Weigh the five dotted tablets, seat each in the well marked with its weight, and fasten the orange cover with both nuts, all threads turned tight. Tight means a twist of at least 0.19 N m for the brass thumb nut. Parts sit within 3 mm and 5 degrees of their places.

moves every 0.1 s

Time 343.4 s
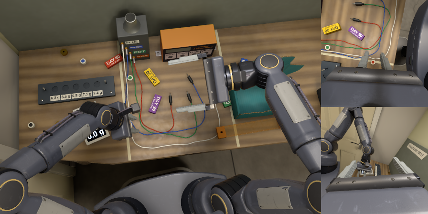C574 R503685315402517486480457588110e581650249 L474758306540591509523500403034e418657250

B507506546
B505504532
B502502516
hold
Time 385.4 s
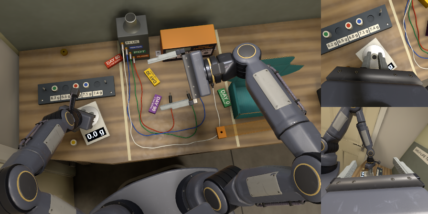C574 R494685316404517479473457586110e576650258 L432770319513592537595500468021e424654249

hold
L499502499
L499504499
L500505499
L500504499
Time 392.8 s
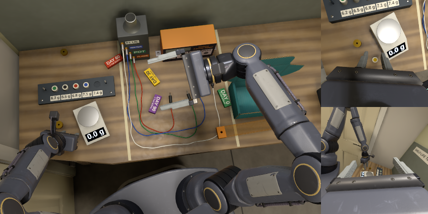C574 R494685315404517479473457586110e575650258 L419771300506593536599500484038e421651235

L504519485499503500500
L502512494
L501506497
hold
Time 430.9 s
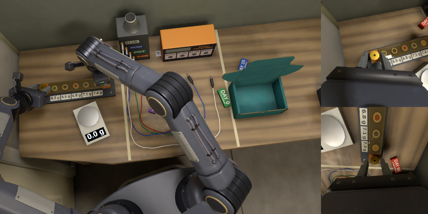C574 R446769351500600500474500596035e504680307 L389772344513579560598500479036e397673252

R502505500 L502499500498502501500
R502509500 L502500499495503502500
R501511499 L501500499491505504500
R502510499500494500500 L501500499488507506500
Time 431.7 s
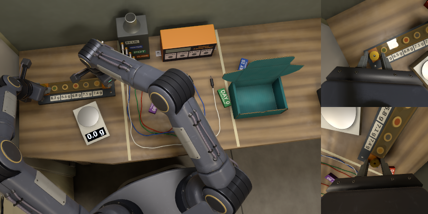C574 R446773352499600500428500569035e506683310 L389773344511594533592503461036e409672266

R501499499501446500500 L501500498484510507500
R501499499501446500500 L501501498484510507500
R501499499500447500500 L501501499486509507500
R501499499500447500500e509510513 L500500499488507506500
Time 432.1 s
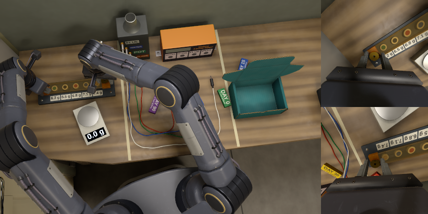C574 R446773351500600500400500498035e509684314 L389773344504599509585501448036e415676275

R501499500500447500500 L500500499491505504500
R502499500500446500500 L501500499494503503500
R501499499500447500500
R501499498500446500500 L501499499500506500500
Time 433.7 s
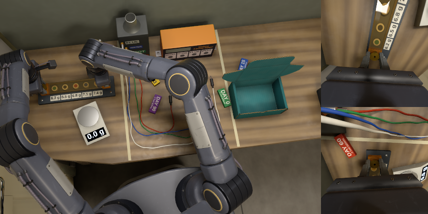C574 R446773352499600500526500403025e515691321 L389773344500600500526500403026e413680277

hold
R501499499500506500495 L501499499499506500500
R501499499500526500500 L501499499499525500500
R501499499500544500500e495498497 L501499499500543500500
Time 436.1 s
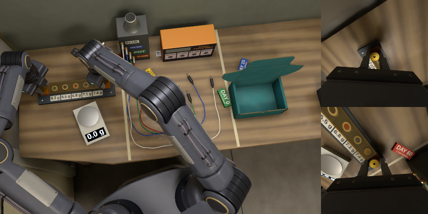C574 R446774352500600501542500591035e499681304 L389773344500600500542500591026e393691269

R502498499500501500500
R501499499
hold
R501500499500494500500 L501499500500494500500
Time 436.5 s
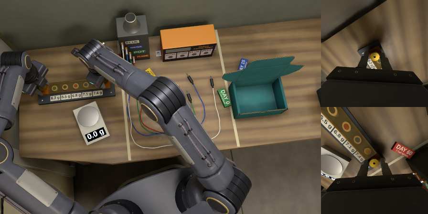C574 R446773351500600500542500591035e499681304 L389774344500600500541500591035e393691269

R502499499500475500500 L501499500500475500500
R502499500500457500500 L502499499500457500500
R502499500500449500500 L502498499500449500500
R501499499500449500500 L502498499500449500500
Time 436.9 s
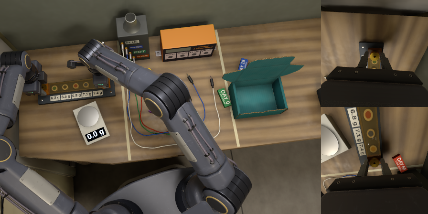C574 R446773352500600500491500600035e502681306 L389774344500600500491500600035e395689270

R501499499500449500500 L501498500500449500500
R501499499500448500500 L501499500500448500500
R501500500500448500500e511507513 L501499499500448500500e506497504
R501499499500449501500 L501499499500449501500
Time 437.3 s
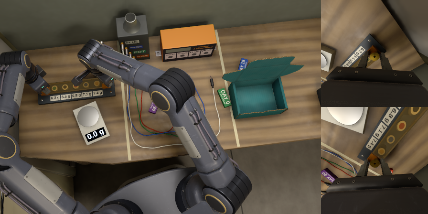C574 R446773352500600500420500560035e506683310 L389773344501600500420500560035e399686271

R502500500500448501500 L501499499500447501500
R502499499500447500500 L502499499500447500500
R501500499500447500500 L501499499500448500500
R500499499500449500500 L501499500500449500500
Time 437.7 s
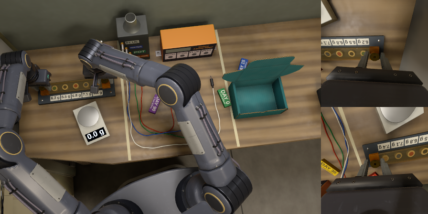C574 R446774351499600500401499488035e509685314 L389774344500600500401500489035e402684273

R501499500501448500500 L501499499500448500500
R501499499501448500500 L501498499500448500500
R502499499500448500500 L501499499500447500500e507499505
R502500500500448500500 L501499500500448500500
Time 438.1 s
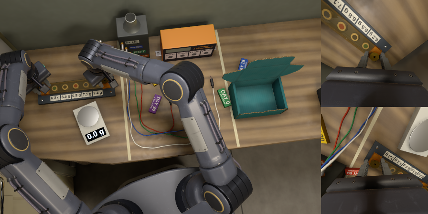C574 R446773351500600500435500424035e512687317 L389773344500600500436500423035e406682274

R501500500500447500500 L501499499500448500500
R501499499500454500500 L501499499500454500500
R501499499500474500500 L501499499500473500500
R501499499500491500500
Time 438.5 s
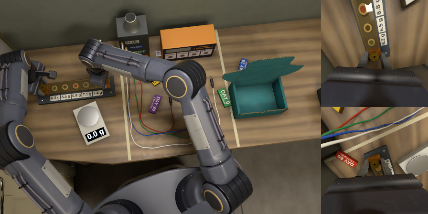C574 R446773352500600500482500402035e514689320 L389773344500600500483500401035e410681276

hold
R500499499500500500485 L501499499500501500485
hold
hold
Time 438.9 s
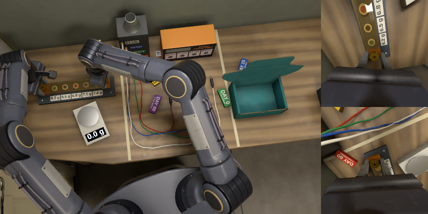C574 R446773351500600500483500401032e514689320 L389773344500600500483500402035e410681276

hold
hold
hold
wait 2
R502499499500521500500e500501500 L501499499500521500500
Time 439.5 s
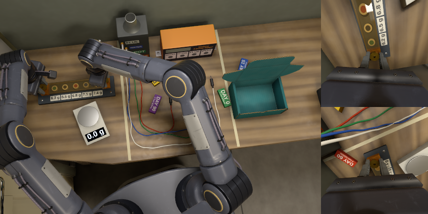C574 R446773351500600500483500401026e514689320 L389773344500600500483500402026e410681276

R502499499500542500500 L501499499500542500500
R502499500500552500500 L501499499500551500500
R502499500500552500500 L501499499500551500500
R502499500500552500500 L501499499500551500500
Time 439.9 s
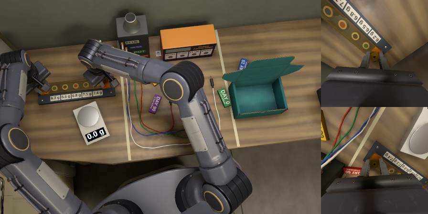C574 R446773351500600500432500426026e512687317 L389773344500600500432500427026e406682274

R502499500500553500500 L501499499500552500500
R502499500500553500500 L501499499500552500500
R502499500500552500500e493497494 L501499499500552500500
R503499501500552500500 L501499499500551500500
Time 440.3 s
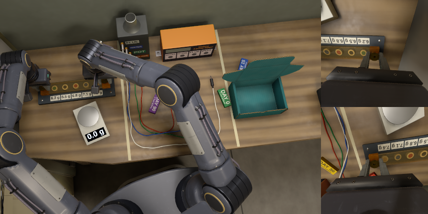C574 R446773351499600500400499493026e509685314 L389773344500600499400500493026e402684273

R503499501500553500500 L501499499500552499500
R503499501500553500500 L501499499500553499500
R503499500500553500500 L501499499500553499500e489509496
R504499500500552500500 L501499499500551499500
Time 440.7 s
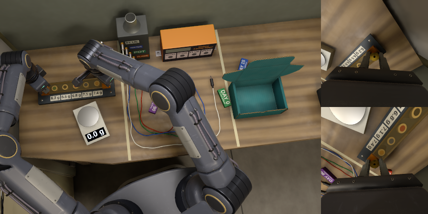C574 R445774351499600500430499571026e505683310 L389773344500600500430500571026e399687271

R504499500500552500500 L501499499500550499500
R504499500499553500500e492499494 L501499499500552500500
R504499500499552499500e493500494 L501499499500552500500
R504499500500552499500e491500493 L501499499500552500500
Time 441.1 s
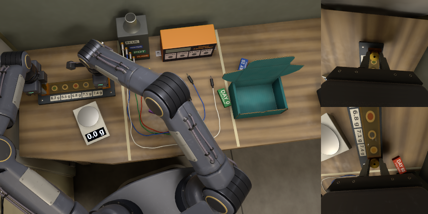C574 R445774351499600500496499600026e502681307 L389774344500600500497500600026e395689270

R504499499499549499510 L501499499500549500510
R504499499499531499508 L501498499500531500509
R504499499499512499500
R502498499500503500500
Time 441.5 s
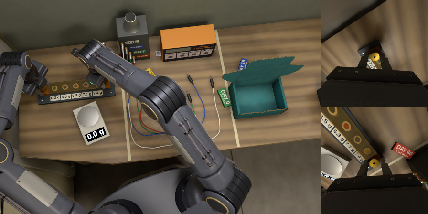C574 R446773352500600500542500591034e500681304 L389773344500600500542500591035e394691269

R501499499500497500500 L502499500500496499500
R501499499500479500500 L502500500500479500500
R501500500500460500500 L502500499500460500500e504499503
R502499500500450500500 L501499499500450500500
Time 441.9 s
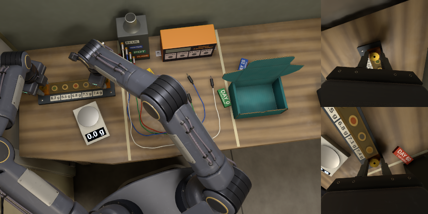C574 R446774352500600500515500599034e501681306 L389774344500600500515500599035e394690269

R501499499500447500500 L501498499500448500500
R501499499500448501500 L501498500500448500500
R501499499500448501500 L501499499500448500500
R501499500500449500500 L501499499500449500500
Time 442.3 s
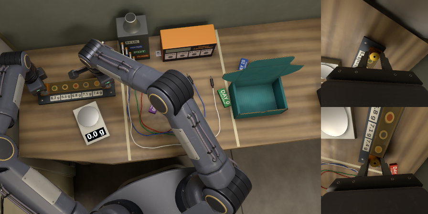C574 R446773351499600500442499582034e505682309 L389773344500600500442500581035e398687270

R501499499500449500500 L501499499499449500500
R501500499500448500500 L502499500499448500500
R502500499500449500500e509507511 L502499500500449501500e507497505
R501500499501449500500 L501498499500449501500
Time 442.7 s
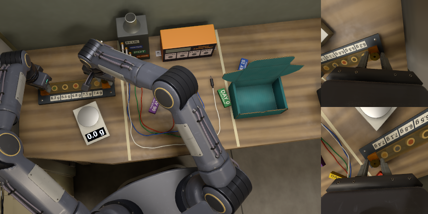C574 R446773351500600500402500520034e508684313 L389774344500600500402500520035e401685272

R501499500500448500500 L501499499500448500500
R501499499500449500500 L501499500500449500500
R502499500500448500500 L501499499500447500500
R501499499500447500500 L501498499500447500500
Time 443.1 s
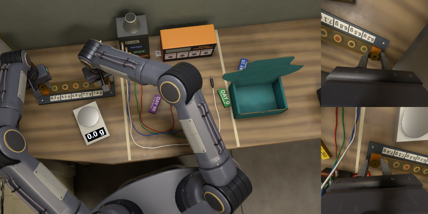C574 R446774351500600500410500456034e511686316 L389774344500600500410500456035e405683274

R501499499500447500500 L501499499500448500500
R501499499500448501500e508510510 L501499500500448500500
R501500499500452500500 L501499499500452500500
R501500500500469500500 L501499499500469501500
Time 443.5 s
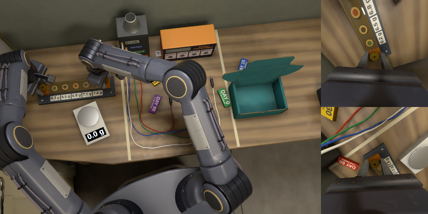C574 R446773352499600500465500406034e514690320 L389773344501600500465500406035e409681276

R501499499500488500500 L501499499500488501500
L501499499500498500500
R501499499500500500486 L501499499500500500486
hold
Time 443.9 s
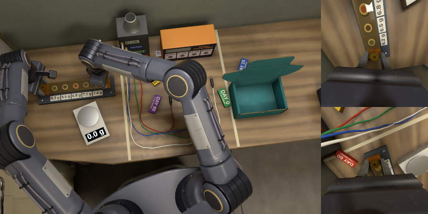C574 R446773352500600500483500401034e514690320 L389773344500600500483500401035e410681276

hold
hold
hold
L501499499500501500493
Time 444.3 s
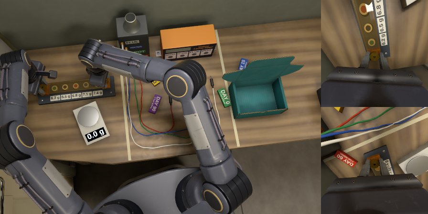C574 R446773351500600500483500401026e514690320 L389773344500600500483500401027e410681276

R501499500501504500500 L501499499500504500504
R501499500501521500493 L501499499500521500500
R501499500500540500504 L501499499500540500500
R501499500500550500500 L501499499500550500500
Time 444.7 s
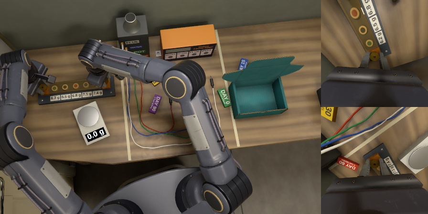C574 R446773351500600500456500410026e513689319 L389773344500600500455500411027e409681275

R501499500501553500500 L501499499500552500500
R501499500501552500500 L501499499500551500500e486508496
R501499501500553500500 L501499499500552500500
R502499501500553500500e494497495 L501499499500553500500
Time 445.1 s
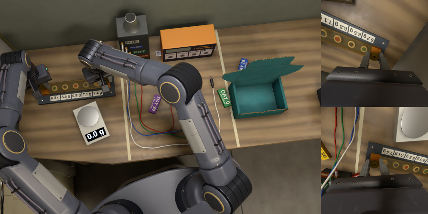C574 R446773351500600500410499457026e510686315 L389773344500600500410500457027e404683273

R502499501501552500500 L501499499500552500500
R503499501500552500500 L501499499500551500500
R503499501500553500500 L501499499500552500500
R503499501500552499500 L501499499500551500500
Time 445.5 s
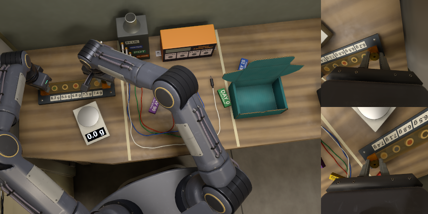C574 R445774351499600500408499540026e507683312 L389773344500600500408500540027e400685271

R504499501500552499500 L501499499500552500500
R504499501500552499500 L501499499500552500500
R504499501500552499500e493499494 L501499499500552500500
R504499500500552499500 L501499499500551500500
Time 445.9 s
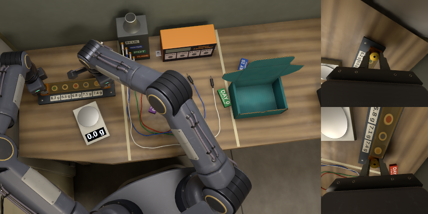C574 R445774351499600500459499591026e504682308 L389773344500600500460500592027e397688270

R505499500499553499500 L501499499500552500500
R505499500499553499500 L502499499500552500500
R505499499499549499510 L502499499500548500510
R505499499499532500508 L501499499500532500508
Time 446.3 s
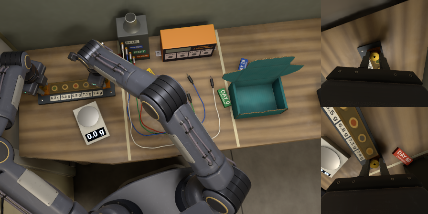C574 R445774352499600501532499595026e500681304 L389773344500600500532500595027e394690269

hold
R505499498499502499500
hold
R501498499
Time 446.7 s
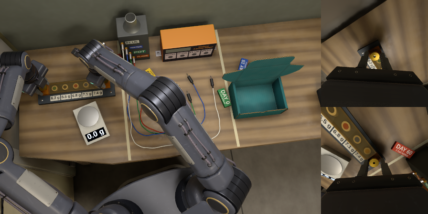C574 R446773351500600501543500591034e499681304 L389773344500600500542500591035e394691269

R500499500500496500500 L501499500500497500500
R501500499500479500500 L502499500500479500500e501502502
R501500499500460500500 L502499499500460500500
R502499499500451500500 L501499499500450500500
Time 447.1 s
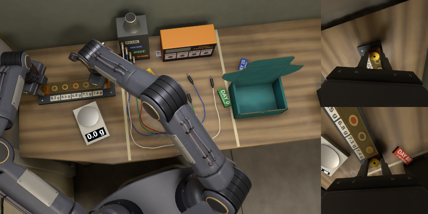C574 R446774351500600500514500599034e501681305 L389774344500600500514500599035e394690269

R501499499500449501500 L501498499500448500500
R501499499500448500500 L501498500500448500500
R501499500500448500500 L501499500500449500500
R501499500500447500500e510507513 L501499499500448500500
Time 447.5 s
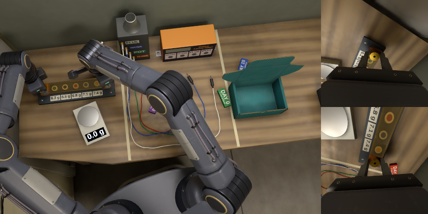C574 R446773351500600501451499587034e504682309 L389773344500600500451500587035e398687270

R502500499500448500500 L501499499499448500500
R502499499500448500500 L502499499500448500500
R501499499500448500500 L502499499500448500500
R501499499500448500500 L501498499500448500500e506498505
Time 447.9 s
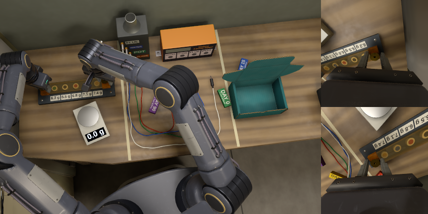C574 R446773351500600500402500520034e508684313 L389774344500600500402500520035e401684272

R501500499500449500500 L501499500500449500500
R501500499500449500500 L501499499500449500500
R501499500500448500500 L501499499500448500500
R501499500500448500500 L501499499499448500500
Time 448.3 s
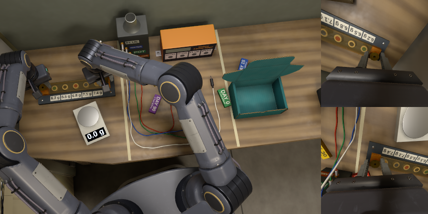C574 R446774351500600500410500456034e511686317 L389773344500600500410501456035e405682273

R501499500500448501500e508510510 L501499500499448500500
R501499499500448500500 L501499500500448500500
R502499499500452500500 L501499499500452501500
R501499499500470500500 L501499499500470501500
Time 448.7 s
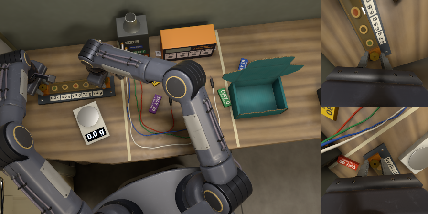C574 R446773352500600500473500404034e514689320 L389773344500600500473500404035e409681276

R501500499500489500500 L501499499500489500500
hold
R500499499500500500486 L501499499500500500486
R501499499
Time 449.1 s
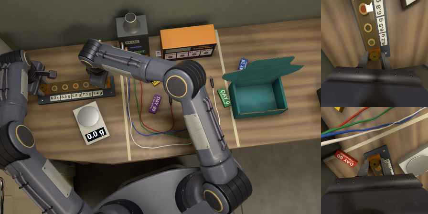C574 R446773352500600500483500401034e514690320 L389773344500600500483500401035e410681276

hold
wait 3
R501499500501500500495 L501499499500500500494
hold
hold
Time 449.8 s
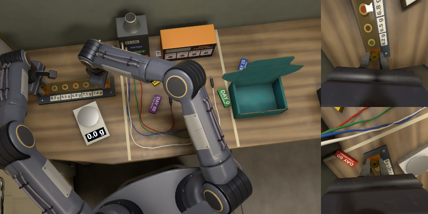C574 R446773351500600500483500401025e514690320 L389773344500600500483500401026e410681276

R501499500500521500500 L501499499500521500500
R501499500500542500500 L501499499500542500500
R501499500501551500500 L501499499500551500500
R501499500501552500500e495495495 L501499499500551500500
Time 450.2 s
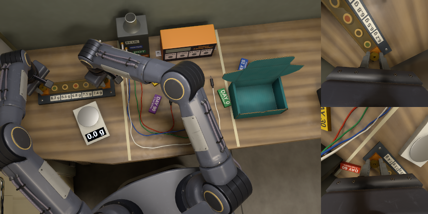C574 R446773351500600500439500421025e512688318 L389773344500600500439500421026e407682275

R502499500500552500500 L501499499500551500500
R502499500500553500500 L501499499500552500500e487508496
R502499500500553500500 L501499499500552500500
R502499501500552500500 L501499499500551500500
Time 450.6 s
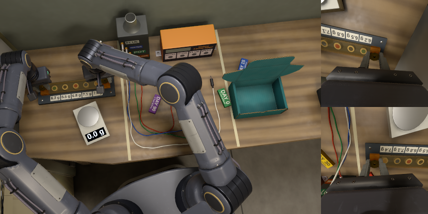C574 R446773351499600500401499484025e510685315 L389773344500600500401500484026e403684273

R503499501500552500500 L501499499500552499500
R503499501500552500500 L501499499500552499500
R503499501500553500500 L501499499500552499500
R503499501500553499500 L501499499500552499500
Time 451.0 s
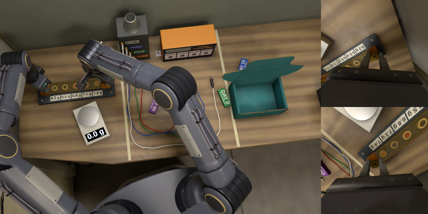C574 R445774351499600500412499548025e506683311 L389774344500600500412500548026e399686271

R504499500500552500500 L501499499500552499500
R504499500500552500500e493498494 L501498499500551500500
R504499500499552499500e493500495 L502498499500552500500
R504499500499553499500 L502498499500553500500
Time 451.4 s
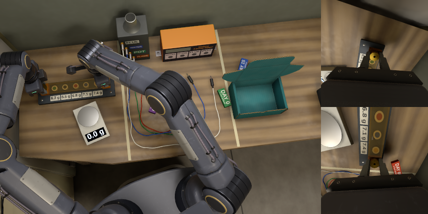C574 R445774351499600501479499598025e503681308 L389774344500600500479500598026e396688270

R504499500499552500500 L502498499500551500500
R504499499499548500510 L502498499500548500510
R504499499499531500500 L502498499500531500509e494509500
R504499499499512500500 L502498499500512500500
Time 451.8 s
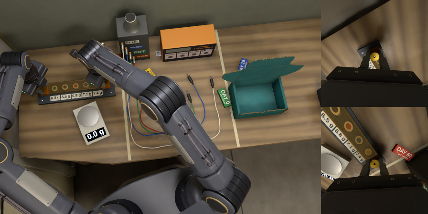C574 R445774352499600501540499592025e500681304 L389774344500600500541500591026e393691269

hold
hold
hold
R501499499500497500500 L500500499500496500500
